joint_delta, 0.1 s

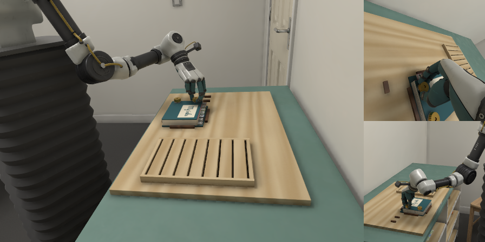R joints 10 15 83 -23 -100 99, 387 -442 62, 0 -1 -100, -26 -97 1, 14, tips 6 31 123, 24 57 124, 6 64 125, -10 43 56, -22 42 51. Torso joints 449. Base. Camera -333 -1018 404, 67 61 -43, 64 -76 -9

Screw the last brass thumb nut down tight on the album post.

R499501501504495500486t515522492i497491497m500486494r500500500l500500500 B500500500
